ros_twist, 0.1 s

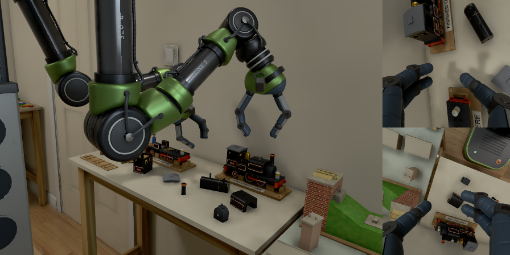R 373 -358 270, 0 0 -100, -42 91 0, 44, tips 0 -31 145, 12 30 147, -12 30 146. L 551 -28 136, 38 -39 -84, -86 19 -48, 40, tips 0 29 146, 12 -28 147, -12 -28 147. Base. Camera -269 -682 452, 74 62 -25, 65 -76 4

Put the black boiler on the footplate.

right_twist: {linear: {x: 0.000, y: -0.004, z: -0.001}, angular: {x: 0.00, y: 0.00, z: 0.00}}
right_gripper: {position: 0.044}
right_thumb: {thumb_x: 0.000, thumb_y: 0.000, thumb_z: 0.000}
right_index: {index_x: 0.000, index_y: 0.000, index_z: 0.000}
right_middle: {middle_x: 0.000, middle_y: 0.000, middle_z: 0.000}
left_twist: {linear: {x: -0.089, y: -0.169, z: -0.053}, angular: {x: -0.02, y: 0.89, z: 0.79}}
left_gripper: {position: 0.040}
left_thumb: {thumb_x: 0.000, thumb_y: 0.000, thumb_z: 0.000}
left_index: {index_x: 0.000, index_y: 0.000, index_z: 0.000}
left_middle: {middle_x: 0.000, middle_y: 0.000, middle_z: 0.000}
cmd_vel: {linear: {x: 0.000, y: 0.000}, angular: {z: 0.00}}
